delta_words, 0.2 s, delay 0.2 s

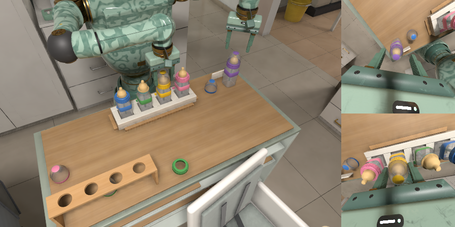R -28 574 665, 0 100 0, -89 0 -45, 53. L 253 500 767, 0 100 -1, -95 0 30, 66. Base. Camera 725, 0 76 65, 100 0 0

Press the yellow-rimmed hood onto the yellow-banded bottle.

R down 6 near 1 tipaway 0 close 10 L right 1 down 1 near 2 tipaway 0 B500500500
